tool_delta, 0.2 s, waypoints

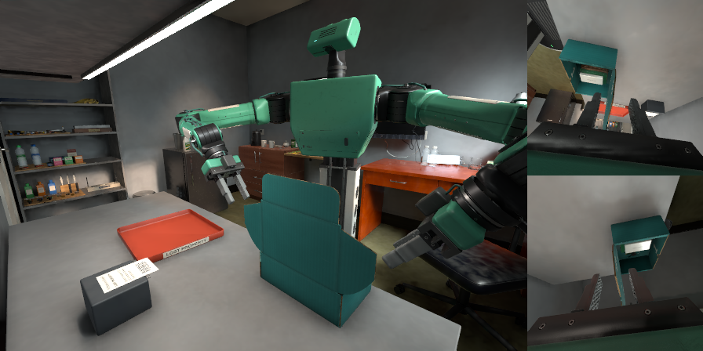R -75 214 642, 46 77 -45, 71 -1 71, 44. L 213 213 348, -46 76 45, -70 0 -72, 44. Base. Camera 429, 0 23 97, 100 2 0

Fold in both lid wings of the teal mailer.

R501500547500500500492 L500501549500500500496 B500500500
